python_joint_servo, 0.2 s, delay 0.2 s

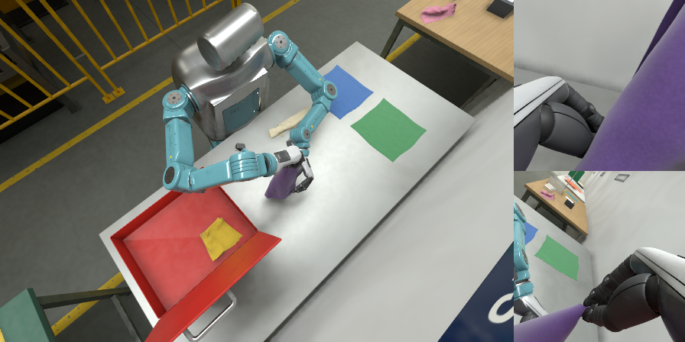R joints 102 33 -52 84 106 -76 -21, 559 -76 334, 8 30 -95, 25 92 31, 0, tips 16 38 125, 22 49 125, 5 47 125. L joints 65 25 -69 106 13 -48 121, 583 -64 104, 19 -86 -47, -98 -22 0, 0, tips 14 -39 125, 21 -51 126, 4 -50 125. Torso joints 207. Base. Camera 755 -342 1039, -33 21 -92, 62 78 -4
right.servo_j([1.781, 0.569, -0.904, 1.464, 1.848, -1.328, -0.360])
right.gripper.move(0.000)
right.move_thumb(0.016, 0.038, 0.125)
right.move_index(0.022, 0.049, 0.125)
right.move_middle(0.005, 0.047, 0.125)
left.servo_j([1.142, 0.430, -1.198, 1.853, 0.227, -0.839, 2.111])
left.gripper.move(0.000)
left.move_thumb(0.014, -0.039, 0.125)
left.move_index(0.021, -0.051, 0.126)
left.move_middle(0.004, -0.050, 0.125)
torso.move(0.207)
base.move(0.000, 0.000, 0.000)

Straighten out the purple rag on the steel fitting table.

right.move_thumb(0.016, 0.051, 0.120)
right.move_index(0.020, 0.040, 0.121)
right.move_middle(0.005, 0.043, 0.123)
left.gripper.move(0.001)
left.move_thumb(0.016, -0.054, 0.121)
left.move_index(0.020, -0.040, 0.122)
left.move_middle(0.004, -0.048, 0.124)
